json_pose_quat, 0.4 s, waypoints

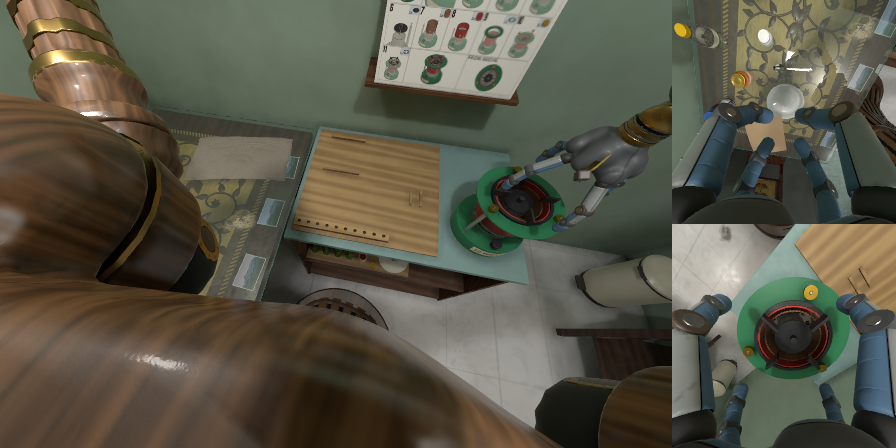R 597 -372 1068, 1 0 -100, 98 20 1, 188, tips 0 -104 179, 104 0 179, 0 103 179, -104 0 179. L -8 731 1211, 0 1 -100, 93 -37 0, 50, tips 0 35 179, 35 0 178, 0 -34 179, -35 0 179. Base. Camera 92 23 1556, 39 16 -91, 37 -93 0
{"right": {"position": [0.597, -0.372, 1.068], "rotation": [0.005, 0.632, 0.775, 0.001], "gripper": 0.188, "thumb": [0.000, -0.104, 0.179], "index": [0.104, 0.000, 0.179], "middle": [0.000, 0.103, 0.179], "ring": [-0.104, 0.000, 0.179]}, "left": {"position": [-0.008, 0.731, 1.211], "rotation": [0.003, -0.829, -0.560, -0.001], "gripper": 0.050, "thumb": [0.000, 0.035, 0.179], "index": [0.035, 0.000, 0.178], "middle": [0.000, -0.034, 0.179], "ring": [-0.035, 0.000, 0.179]}, "base": [0.000, 0.000, 0.000]}

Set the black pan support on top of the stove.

{"right": {"position": [0.569, -0.378, 1.101], "rotation": [0.001, 0.632, 0.775, 0.000], "ring": [-0.103, 0.000, 0.179]}, "left": {"index": [0.035, 0.000, 0.179], "middle": [0.000, -0.035, 0.179], "ring": [-0.034, 0.001, 0.179]}}
